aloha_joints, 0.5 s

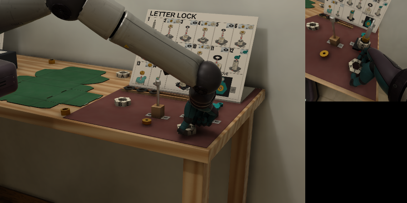R joints 94 77 36 56 7 62 -73, 309 -515 9, 3 37 -93, 100 -7 0, 35, tips 15 13 111, 15 81 111, 6 44 74, -10 40 66, -22 39 59. Torso joints 746. Base. Camera -751 -866 465, 87 37 -32, 39 -92 1
[1.641, 1.339, 0.626, 0.977, 0.122, 1.075, -1.280, 0.36, 0.015, 0.013, 0.111, 0.015, 0.081, 0.111, 0.006, 0.044, 0.074, -0.010, 0.040, 0.066, -0.022, 0.039, 0.059, 0.746, 0.000, 0.000, 0.000]

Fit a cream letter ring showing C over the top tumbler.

[1.641, 1.339, 0.626, 0.977, 0.121, 1.075, -1.280, 0.13, 0.016, 0.022, 0.106, 0.017, 0.072, 0.107, 0.006, 0.044, 0.071, -0.010, 0.040, 0.064, -0.021, 0.039, 0.057, 0.746, 0.000, 0.000, 0.000]
